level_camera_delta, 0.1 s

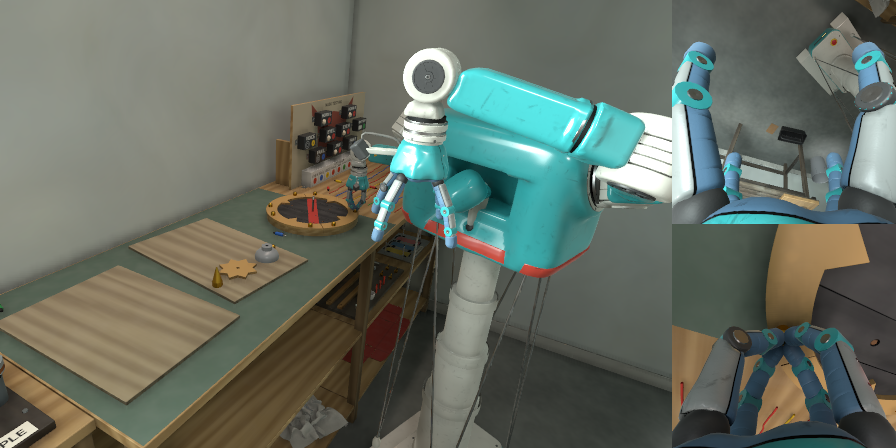R 112 600 1538, -1 100 1, -62 -1 79, 3, tips 0 -9 122, 9 0 122, 0 8 122, -9 0 122. L 132 261 618, 0 100 0, -65 0 76, 126, tips 0 73 123, 73 0 123, 0 -73 123, -73 0 123. Base. Camera 1504, 3 40 92, 100 -7 0

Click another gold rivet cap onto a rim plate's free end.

R499490498499501499497t500498500i499500499m500500499r501500499 L500500500 B500500500
